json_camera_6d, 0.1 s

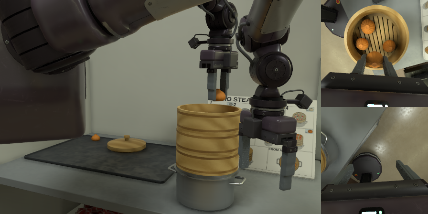R 209 133 598, -1 99 15, 38 14 -91, 110. L 157 -32 803, -2 99 15, 74 -9 67, 41. Base. Camera 400, 1 -99 -15
{"right": {"position": [0.209, 0.133, 0.598], "rotation": [0.926, -0.043, 0.375, 0.377, 0.143, -0.915], "gripper": 0.110}, "left": {"position": [0.157, -0.032, 0.803], "rotation": [-0.672, -0.123, 0.731, 0.741, -0.089, 0.666], "gripper": 0.041}, "base": [0.000, 0.000, 0.000]}

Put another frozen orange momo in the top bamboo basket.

{"right": {"position": [0.209, 0.133, 0.598], "rotation": [0.926, -0.044, 0.375, 0.377, 0.143, -0.915], "gripper": 0.110}, "left": {"position": [0.171, -0.004, 0.794], "rotation": [-0.674, -0.124, 0.728, 0.738, -0.090, 0.669], "gripper": 0.031}, "base": [0.000, 0.000, 0.000]}
